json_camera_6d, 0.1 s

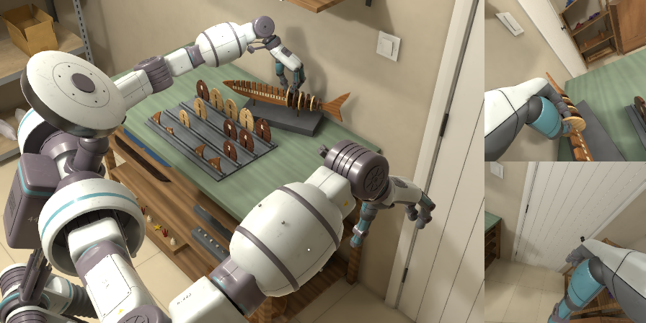R 293 134 1123, 3 76 65, 91 -29 29, 119, tips 21 -14 152, 30 130 154, 6 130 155. L 184 -289 2146, 9 75 66, -88 -25 40, 5, tips 22 -44 153, 30 -70 154, 6 -69 155. Base. Camera 1360, -3 -76 -65
{"right": {"position": [0.293, 0.134, 1.123], "rotation": [-0.410, -0.587, 0.697, 0.911, -0.288, 0.294], "gripper": 0.119, "thumb": [0.021, -0.014, 0.152], "index": [0.030, 0.130, 0.154], "middle": [0.006, 0.130, 0.155]}, "left": {"position": [0.184, -0.289, 2.146], "rotation": [-0.462, 0.615, -0.639, -0.882, -0.246, 0.401], "gripper": 0.005, "thumb": [0.022, -0.044, 0.153], "index": [0.030, -0.070, 0.154], "middle": [0.006, -0.069, 0.155]}, "base": [0.000, 0.000, 0.000]}

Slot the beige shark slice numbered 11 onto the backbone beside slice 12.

{"right": {"position": [0.293, 0.134, 1.123], "rotation": [-0.411, -0.588, 0.697, 0.911, -0.288, 0.294], "gripper": 0.119, "thumb": [0.021, -0.014, 0.152], "index": [0.030, 0.130, 0.154], "middle": [0.006, 0.130, 0.155]}, "left": {"position": [0.184, -0.295, 2.141], "rotation": [-0.462, 0.615, -0.638, -0.882, -0.246, 0.401], "gripper": 0.016, "thumb": [0.022, -0.037, 0.153], "index": [0.030, -0.078, 0.154], "middle": [0.006, -0.077, 0.155]}, "base": [0.000, 0.000, 0.000]}
